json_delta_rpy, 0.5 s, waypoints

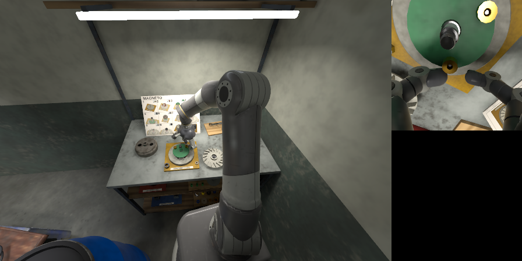R 569 49 67, 0 0 -100, 93 36 0, 24, tips 0 -25 158, 30 125 157, 0 22 161, -30 123 159. Camera 20 136 751, 69 -18 -71, -25 -97 0

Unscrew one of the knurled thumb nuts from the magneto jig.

{"arm": {"position": {"x": -13.5, "y": 11.6, "z": 0.6}, "rotation": {"roll": -0.1, "pitch": -0.1, "yaw": 0.1}, "grip": 0.15, "thumb": {"thumb_x": 0.0, "thumb_y": 1.5, "thumb_z": -0.4}, "index": {"index_x": 0.0, "index_y": 0.0, "index_z": 0.5}, "middle": {"middle_x": 0.0, "middle_y": 0.0, "middle_z": -1.0}, "ring": {"ring_x": 0.0, "ring_y": 2.2, "ring_z": -1.5}}}
